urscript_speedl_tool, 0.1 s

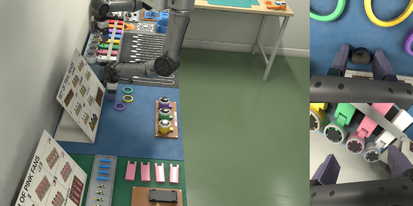R -230 935 1690, -5 100 6, 67 7 -74, 94. L -132 1168 1451, 0 100 0, -1 0 -100, 47. Base. Camera 1182, 6 64 77, 100 -9 0

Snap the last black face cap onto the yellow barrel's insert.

speedl(in_tool([0.000, 0.000, 0.000, 0.00, 0.00, 0.00]), a=5) # right
rq_move(0) # right
speedl(in_tool([0.000, 0.000, 0.000, 0.00, 0.00, 0.00]), a=5) # left
rq_move(236) # left
set_base([0.000, 0.000, 0.00])
